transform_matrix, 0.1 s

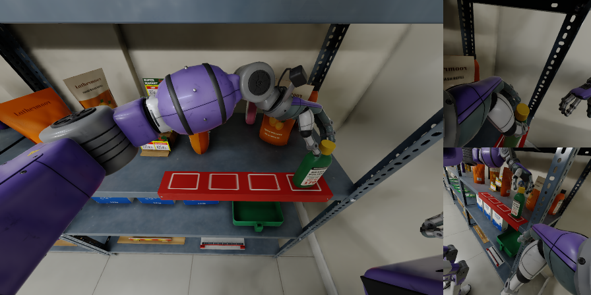R 150 -455 65, -13 32 -94, 93 36 0, 96, tips 15 -12 123, 21 106 124, 4 106 125, -13 107 122. L 388 -279 153, -58 -41 -70, -57 82 0, 46, tips 15 -16 124, 24 -78 126, 6 -77 125, -10 -40 65. Base. Head -8 44. Camera 168 -11 390, 71 -10 -70, -14 -99 0
right matrix: -0.339 0.933 -0.126 0.150 0.877 0.361 0.318 -0.455 0.342 -0.003 -0.940 0.065; gripper: 0.096; thumb: 0.015 -0.012 0.123; index: 0.021 0.106 0.124; middle: 0.004 0.106 0.125; ring: -0.013 0.107 0.122
left matrix: -0.575 -0.573 -0.585 0.388 -0.403 0.820 -0.407 -0.279 0.712 0.002 -0.702 0.153; gripper: 0.046; thumb: 0.015 -0.016 0.124; index: 0.024 -0.078 0.126; middle: 0.006 -0.077 0.125; ring: -0.010 -0.040 0.065
base: 0.000 0.000 0.000
head: -0.137 0.773

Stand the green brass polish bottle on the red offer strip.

right matrix: -0.339 0.932 -0.126 0.150 0.877 0.361 0.318 -0.456 0.342 -0.003 -0.940 0.065
left matrix: -0.575 -0.573 -0.585 0.387 -0.403 0.820 -0.407 -0.280 0.712 0.002 -0.702 0.153; middle: 0.006 -0.078 0.126
